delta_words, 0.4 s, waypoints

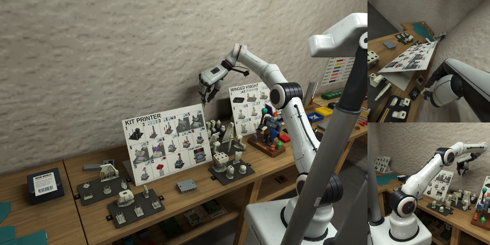R 159 598 1271, -14 98 11, -87 -7 -49, 0, tips 19 52 176, 24 81 178, 10 64 89, -14 61 79, -31 60 72. Base. Camera 853, 3 51 86, 100 -6 0

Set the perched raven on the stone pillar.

R left 1 down 93 away 15 tipaway 1t503516495i502485494m500500500r500500500l501500500 B500500500
